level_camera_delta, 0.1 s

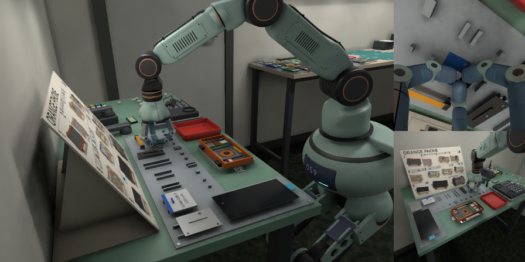R -143 390 849, 0 100 1, 41 1 -91, 7, tips 0 -12 132, 10 5 132, -10 6 133. Base. Camera 394, -2 38 92, 100 4 0

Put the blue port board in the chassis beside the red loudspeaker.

R500491500500500500493t500504498i495497496m505497496 B500500500
